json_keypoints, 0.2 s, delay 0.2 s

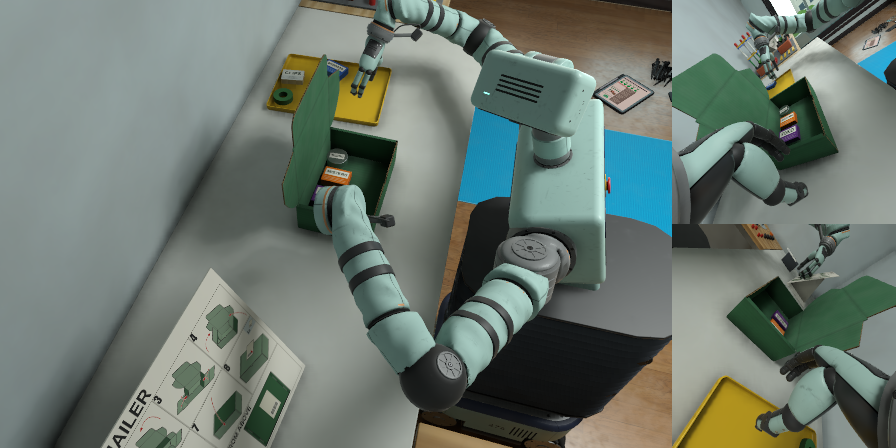R 547 -264 911, 15 -3 -99, 23 97 1, 56, tips 13 5 104, 18 73 105, 3 74 105. L 477 186 943, -8 -4 -100, -42 91 0, 40, tips 13 -13 104, 17 -66 105, 3 -66 105. Base. Camera 326 817 1812, 16 -58 -80, -96 -27 1
{"right": {"points": [528.8, -261.0, 1029.8, 538.5, -301.4, 911.0, 555.9, -227.4, 911.5], "thumb": [12.6, 4.8, 104.4], "index": [17.6, 73.3, 105.2], "middle": [3.0, 73.5, 105.4]}, "left": {"points": [486.5, 190.5, 1062.4, 464.5, 213.7, 942.9, 489.5, 158.8, 942.8], "thumb": [12.6, -12.7, 104.3], "index": [17.4, -65.7, 105.0], "middle": [3.4, -65.6, 105.1]}, "base": [0.0, 0.0, 0.000]}

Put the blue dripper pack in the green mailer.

{"right": {"points": [590.2, -338.8, 1020.3, 596.9, -381.4, 901.9, 619.8, -308.1, 901.7], "thumb": [12.7, 4.6, 104.4], "index": [17.6, 73.4, 105.2], "middle": [3.1, 72.9, 105.4]}, "left": {"points": [486.7, 190.6, 1062.0, 464.7, 213.6, 942.5, 489.6, 159.1, 942.4], "thumb": [12.2, -12.9, 104.2], "index": [17.5, -65.8, 105.0], "middle": [3.3, -65.3, 105.2]}, "base": [0.1, -0.1, 0.000]}
